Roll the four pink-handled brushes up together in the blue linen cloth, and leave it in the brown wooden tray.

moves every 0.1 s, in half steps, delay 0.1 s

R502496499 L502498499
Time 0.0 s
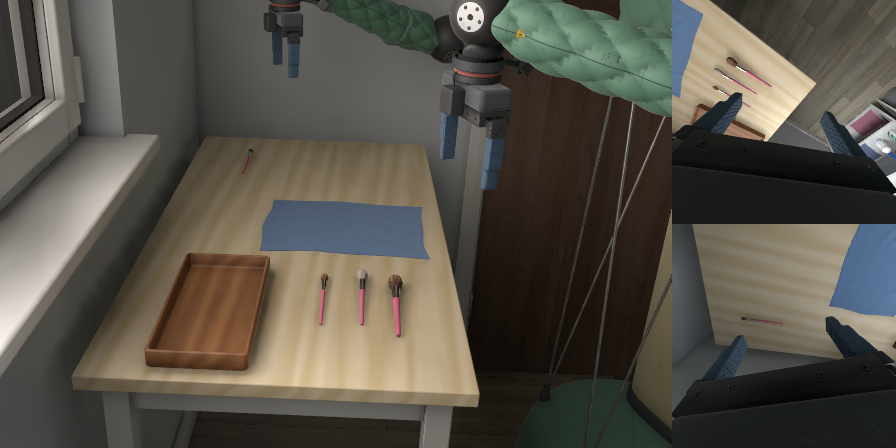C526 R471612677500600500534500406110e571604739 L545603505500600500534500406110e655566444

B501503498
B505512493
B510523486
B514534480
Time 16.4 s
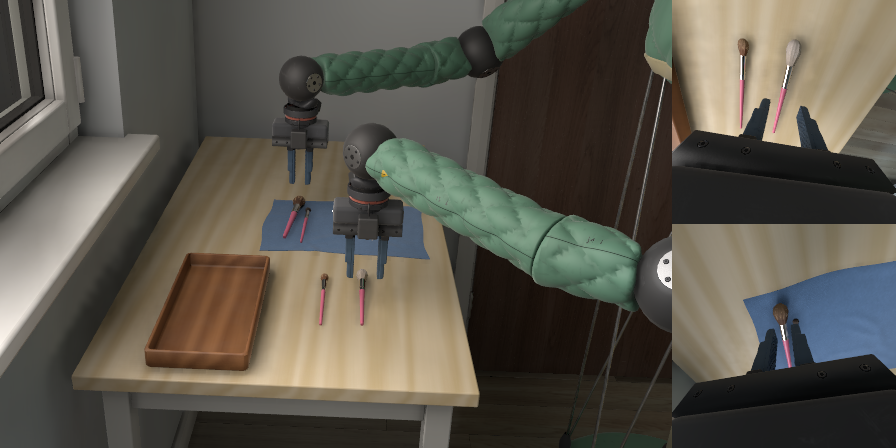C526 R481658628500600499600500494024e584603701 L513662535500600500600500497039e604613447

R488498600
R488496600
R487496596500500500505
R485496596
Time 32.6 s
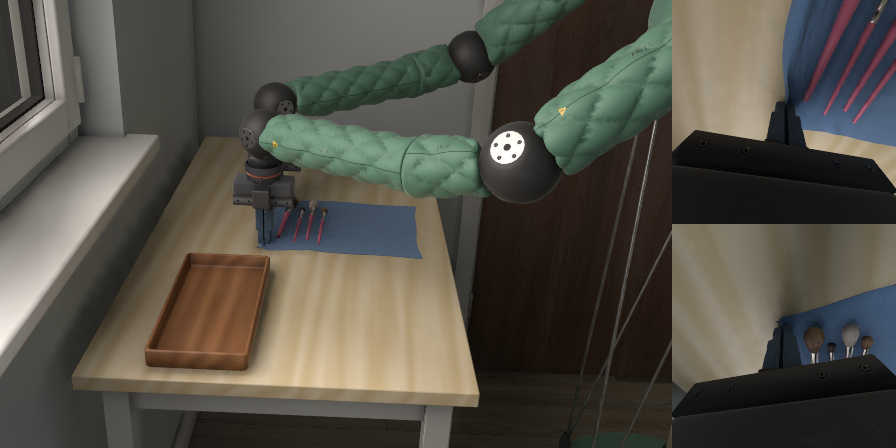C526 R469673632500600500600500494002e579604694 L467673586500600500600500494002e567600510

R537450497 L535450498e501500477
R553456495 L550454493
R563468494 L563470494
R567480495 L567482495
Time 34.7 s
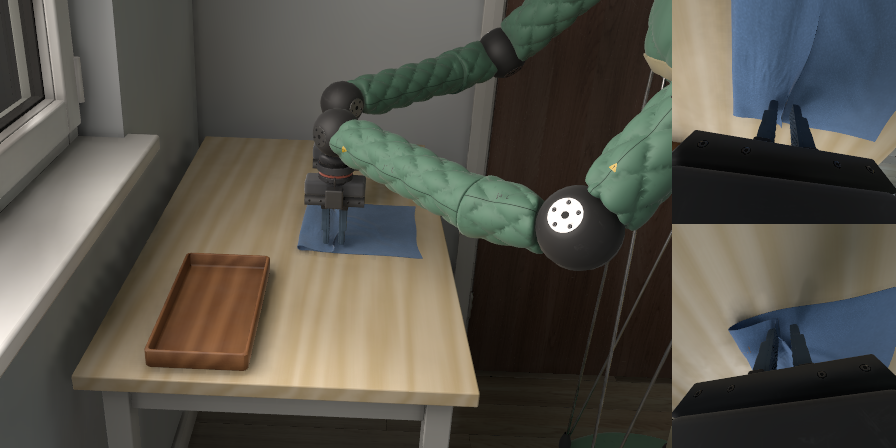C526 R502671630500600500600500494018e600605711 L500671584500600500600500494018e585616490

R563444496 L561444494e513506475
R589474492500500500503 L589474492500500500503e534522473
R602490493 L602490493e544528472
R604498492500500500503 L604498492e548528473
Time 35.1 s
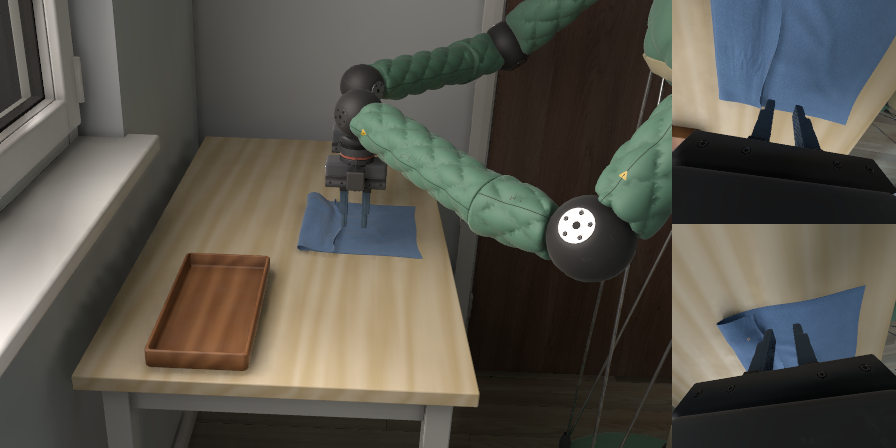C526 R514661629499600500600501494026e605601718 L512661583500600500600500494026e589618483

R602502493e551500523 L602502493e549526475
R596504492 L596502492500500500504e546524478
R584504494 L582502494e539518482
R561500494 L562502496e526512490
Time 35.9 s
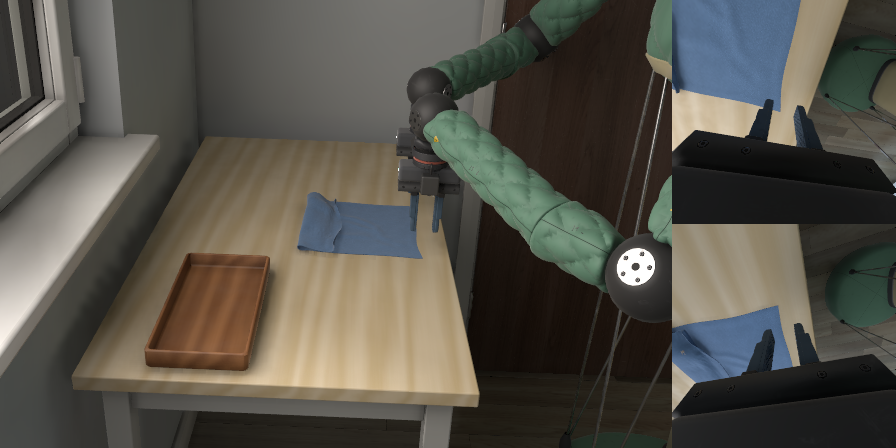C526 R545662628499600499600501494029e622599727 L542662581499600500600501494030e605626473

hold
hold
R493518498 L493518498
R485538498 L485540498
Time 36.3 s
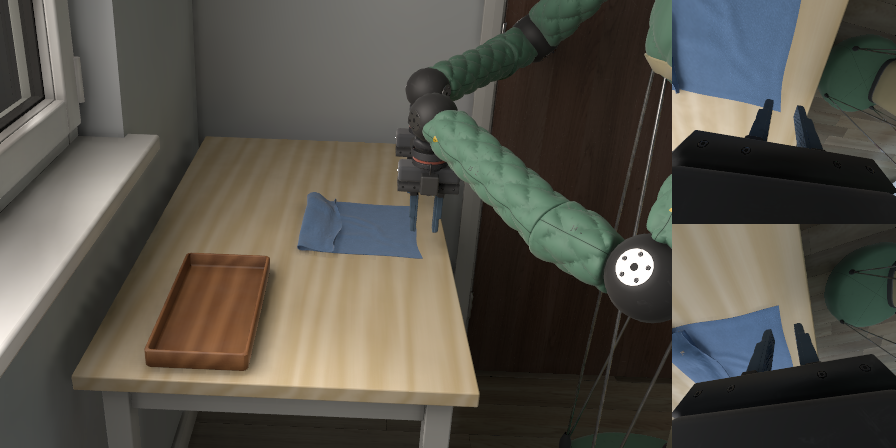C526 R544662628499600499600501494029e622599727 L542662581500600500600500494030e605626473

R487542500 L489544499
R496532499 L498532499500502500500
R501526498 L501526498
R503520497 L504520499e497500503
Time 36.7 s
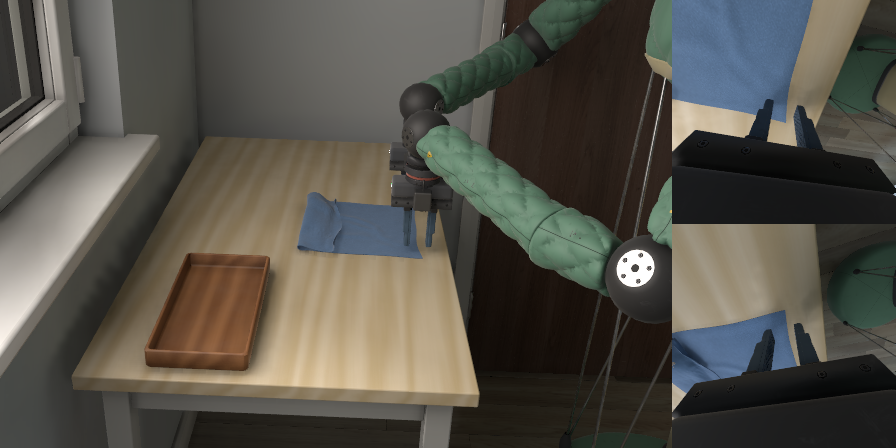C526 R542671628500600500600500494029e622602725 L540670581500600500600500493030e606627475

R504508499 L504510499
hold
R502502499
R502502499501500498471 L501502498500500500470
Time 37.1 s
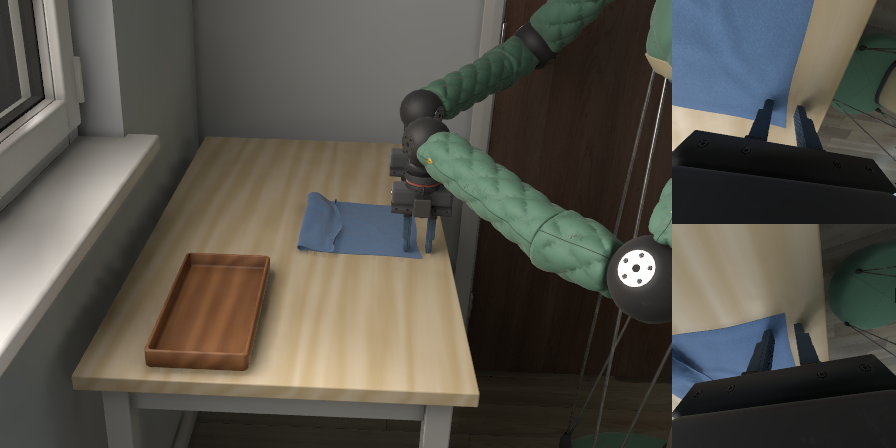C526 R542673627499600499600501494029e622602724 L540673582499600500600501493030e606627474

hold
hold
hold
hold
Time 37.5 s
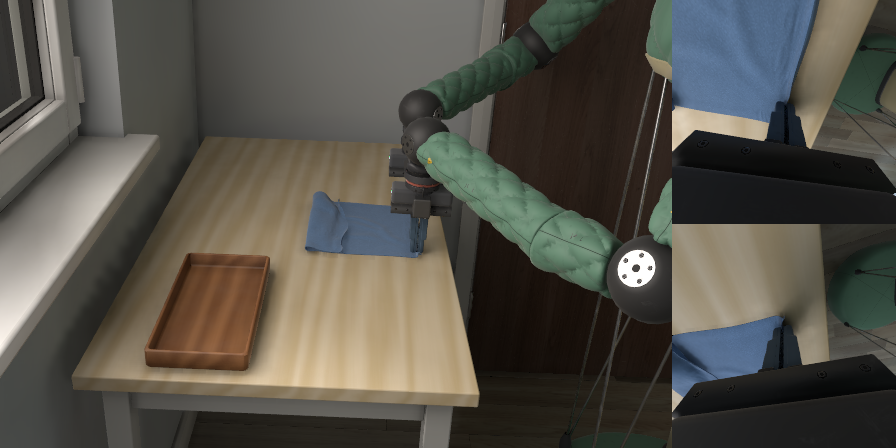C526 R542673627500600500600500494002e621603724 L540673581499600500600501493002e606627474

hold
hold
R504502499500500500500
hold
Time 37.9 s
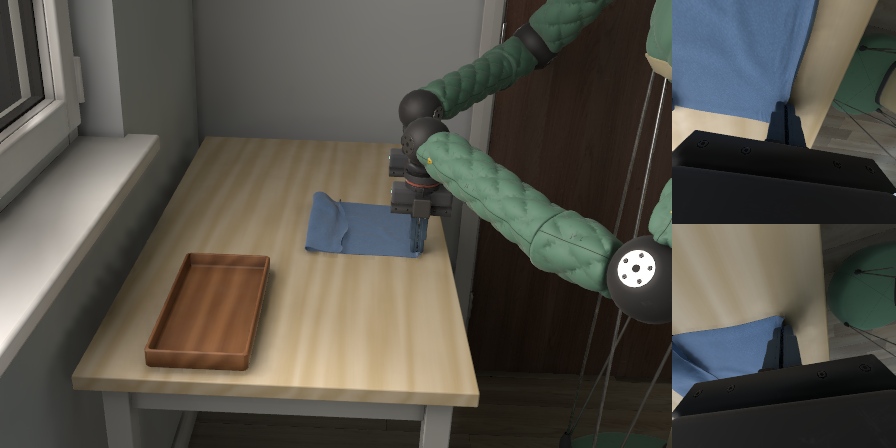C526 R542673627500600500600500494002e622603724 L540673581499600500600501493002e606627474

hold
hold
hold
R498474501 L496474499
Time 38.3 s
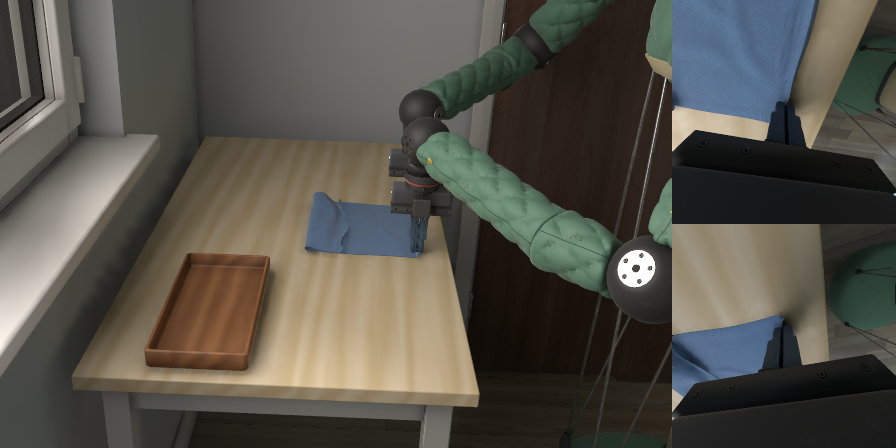C526 R542673627499600500600501494002e622603724 L540673581499600500600501493002e606627474

R487446500 L485446500
R469420501 L467420501e456478513
R452410502 L452412502e442468517
R436412502 L436412502e438464525
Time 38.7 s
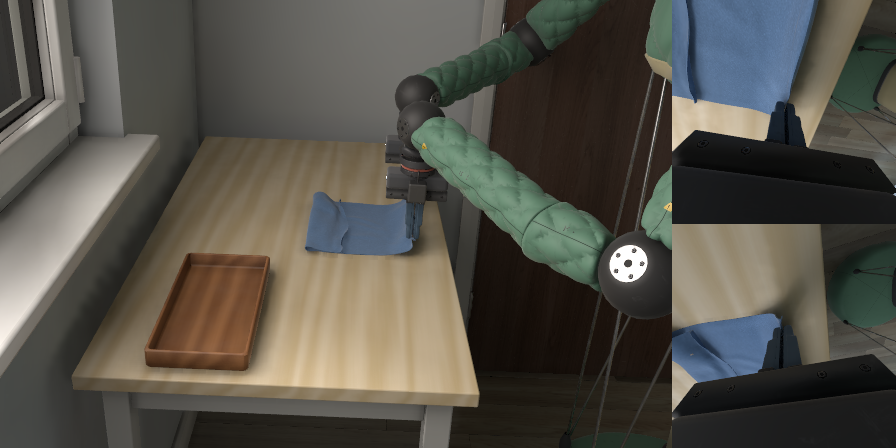C526 R537661628500600500600500494002e616599725 L534661582499600500600501493002e599623476

R426424503 L424422504e436462531
R414434505 L411434503e431460535
R406448505 L405448503e434458538
R397462505 L399462505e435456542
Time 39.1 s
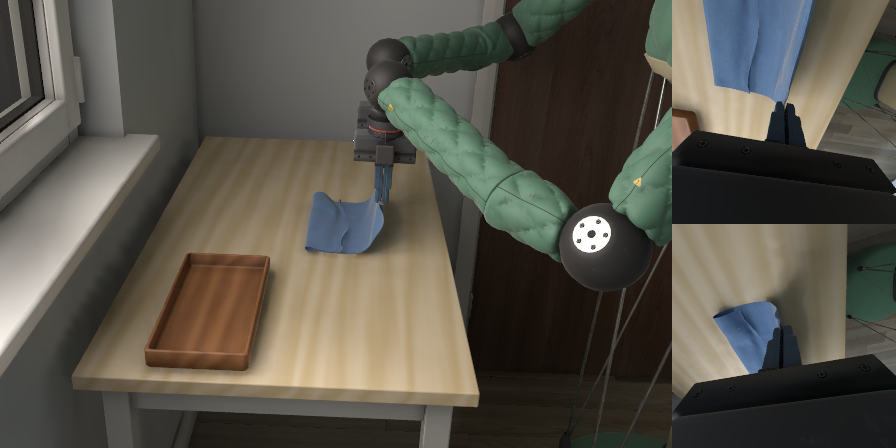C526 R522647629500600500600500494002e606598722 L519647583500600500600500493002e589617480

R395476506 L395476506e438452544
R397492505 L397494505e443456546
R395504506 L395504504e444456552
R399518505 L399518503e449458555
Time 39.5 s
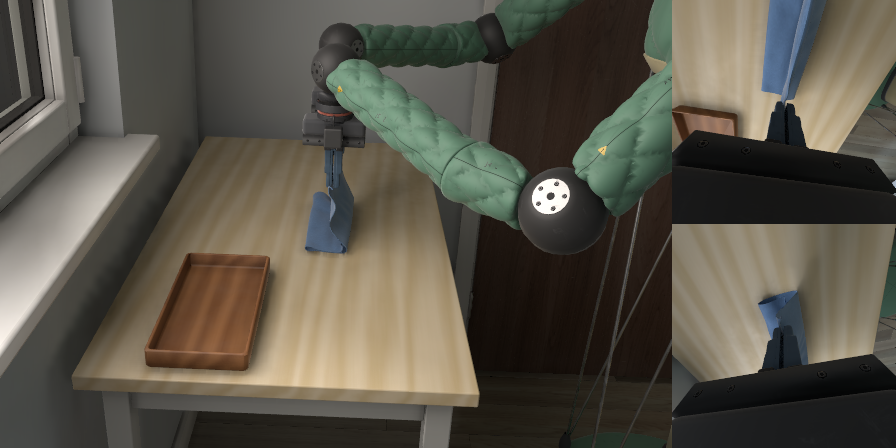C526 R496643631501600500600499494002e590598712 L493642585500600500600500493002e574605491

R401526504 L401528504e454456562
R418540504 L420542503e464464561
R432552503 L432554503e470470561
R449560503 L449562503e478478559
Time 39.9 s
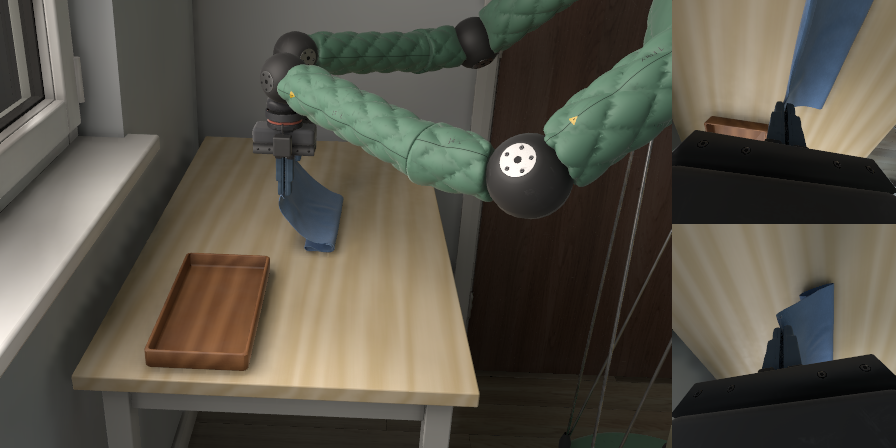C526 R475651632501600500600499494002e580599701 L473650586501600500600499493002e566598502

R461560501 L463560501
R475558499 L474558497
R485550500 L485552498
R491542498 L491544498
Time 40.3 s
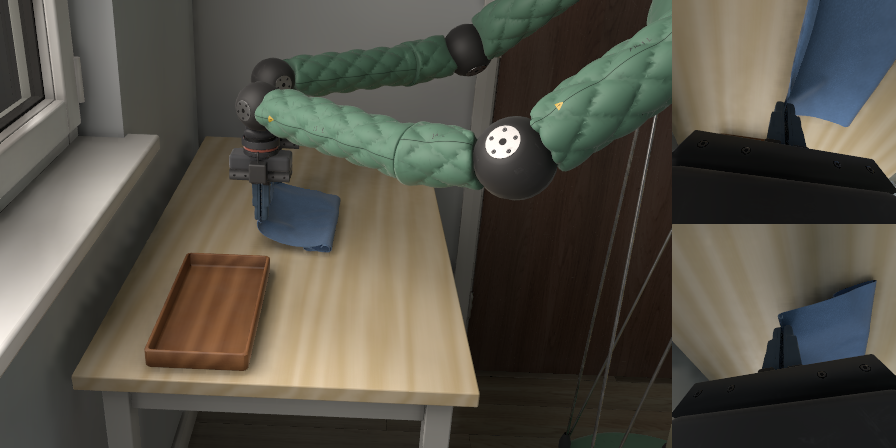C526 R467662632500600500600500494002e577601696 L465662587500600500600500493002e565597508

R496532499501502502516 L496534499500500500516
R498516501 L499518498
R502504499500500500500
hold
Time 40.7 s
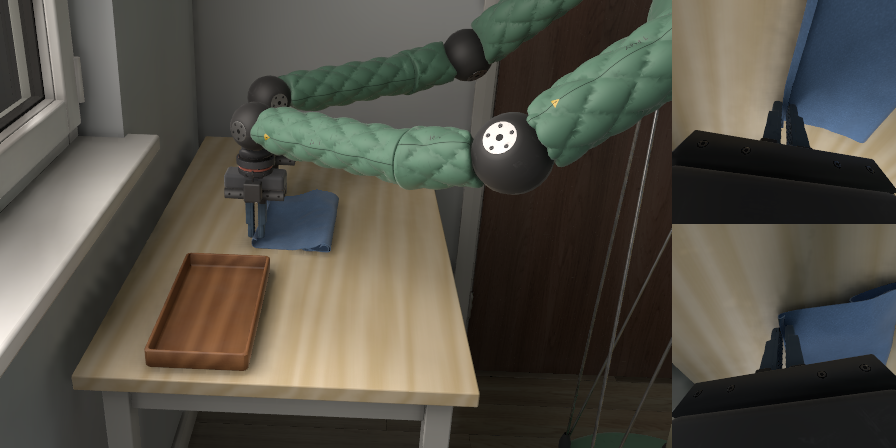C526 R465670633500600500600500493018e577602693 L463670587500600500600500493018e565597512

hold
hold
hold
R501464502 L504466501500500500511
R503432510 L510440505500500500526e485482500
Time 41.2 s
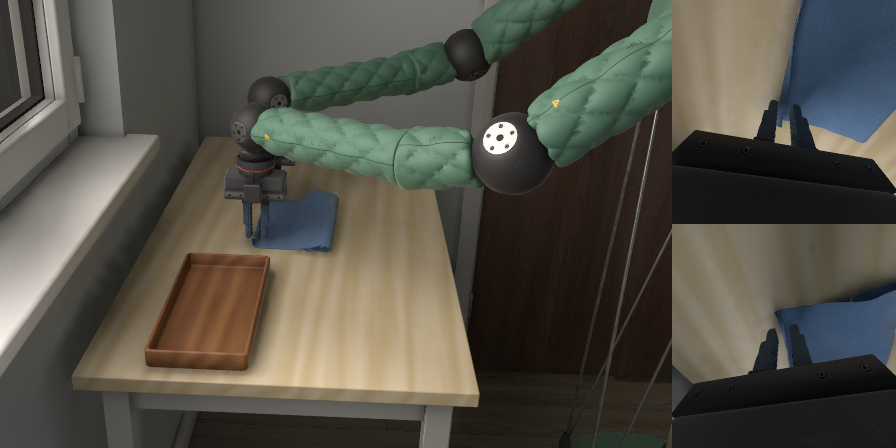C526 R466668633500600500600500494018e577602694 L463668587500600500600500493018e565597511

R504422534 L527438519
R507434558 L545456533500500500523
R508446577 L559474543
R509458585 L562492546500500500511
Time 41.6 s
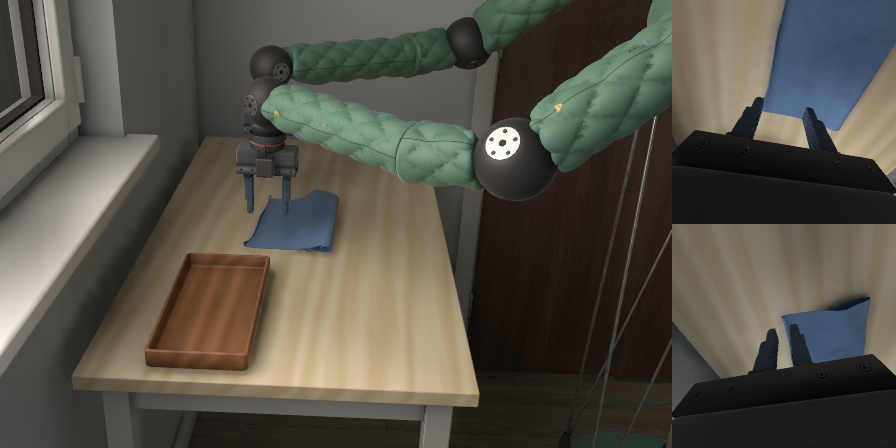C526 R466654644500600500600500493018e579596704 L471658593500600500600500493056e567599508

R508462589 L562500548
R505464588 L564502548502500499511e513514523
R507466581 L564500546
R508470569 L561498543500500500507
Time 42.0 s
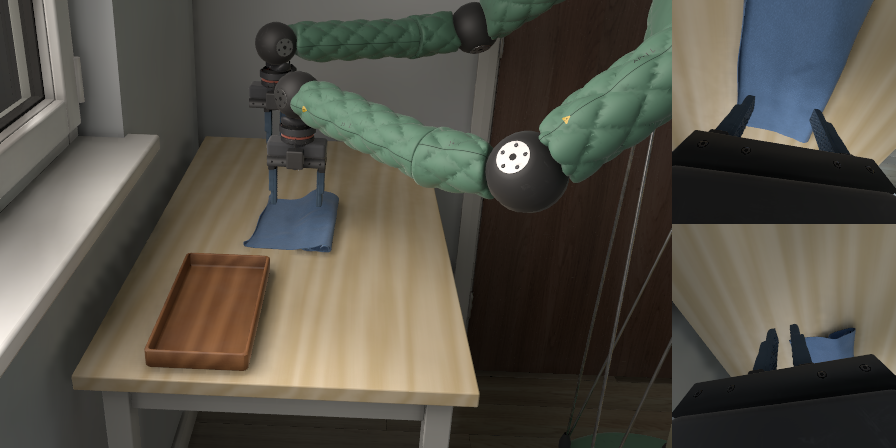C526 R467647661500600500600500493018e583591713 L483659602500600500600500493078e570603510

R505474553 L556500540
R504480536 L543498531
R503490518 L526498517
hold
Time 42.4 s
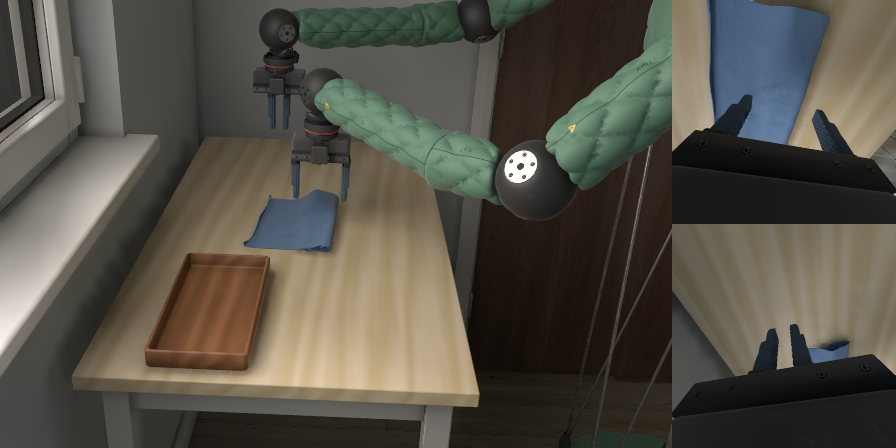C526 R468643672500600500600500494018e586586719 L493659611500600500600500493085e575608512

hold
hold
hold
hold
hold
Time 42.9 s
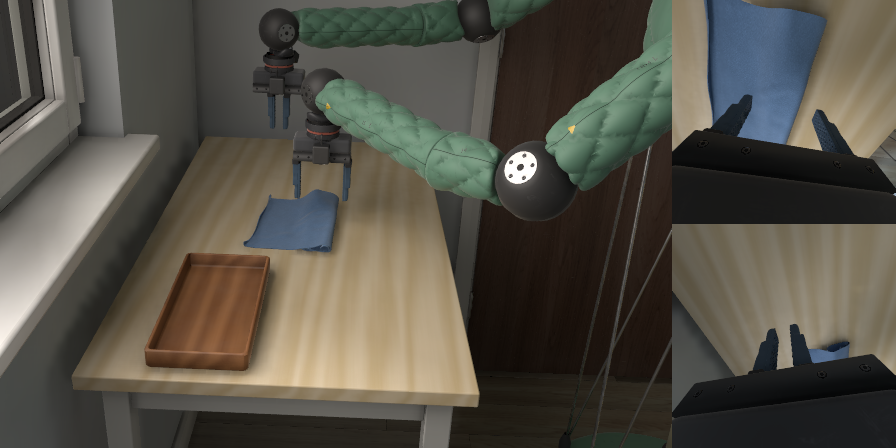C526 R468643672500600500600500493018e586586720 L493659611500600500600500493085e575608513

hold
hold
L507518496500502500500
L511540495500506500500e501502510
L509546495e501502512
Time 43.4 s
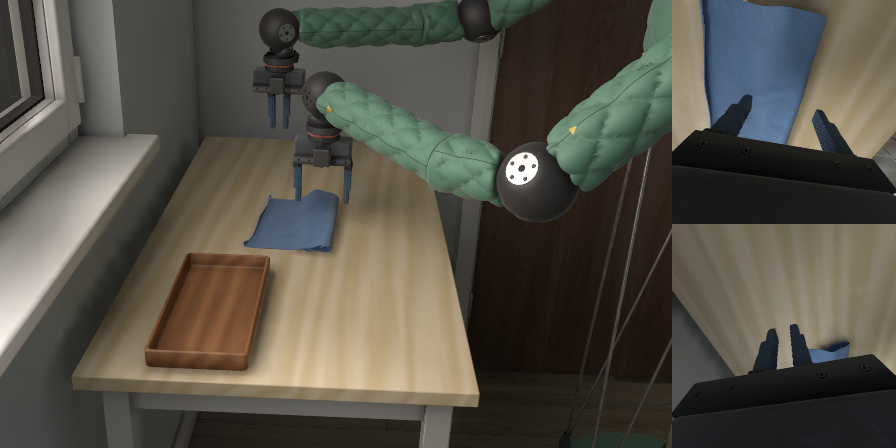C526 R468643672500600500600500493018e586586720 L494664610500600500600500491085e576609512

L504538499e501500518
L504528501
L504522499
hold
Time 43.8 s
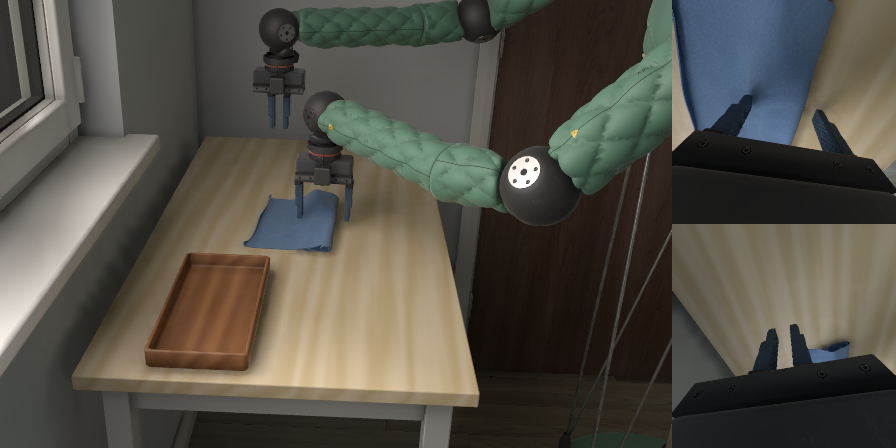C526 R468643672500600500600500493018e586586720 L495672610500600500600500490085e577610513

L501500498
L501496498500500500475
hold
hold
